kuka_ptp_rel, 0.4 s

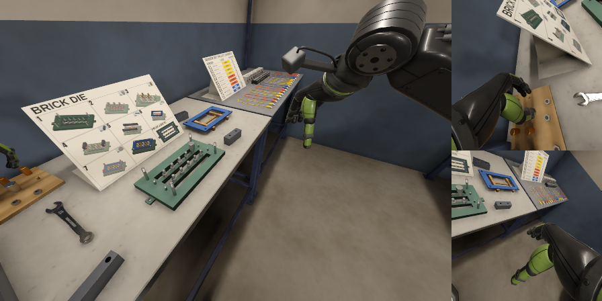R joints 111 48 -74 112 82 -98 62, 457 -181 231, 0 0 -100, 100 0 0, 96, tips 15 -12 123, 21 106 124, 4 106 125, -13 107 122, -28 104 102. L joints 100 89 -80 69 100 -76 -27, 418 627 123, 0 -1 -100, -99 12 0, 34, tips 15 -22 124, 24 -71 126, 7 -72 125, -10 -41 66, -21 -39 60. Torso joints 310. Base. Camera 107 2 441, 78 0 -62, 0 -100 0

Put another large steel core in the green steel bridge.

R: PTP_REL {A1 0.00, A2 0.06, A3 0.02, A4 0.05, A5 0.02, A6 0.00, A7 -0.01}
L: PTP_REL {A1 -5.94, A2 -6.96, A3 -0.51, A4 -19.96, A5 6.03, A6 3.00, A7 -15.56}
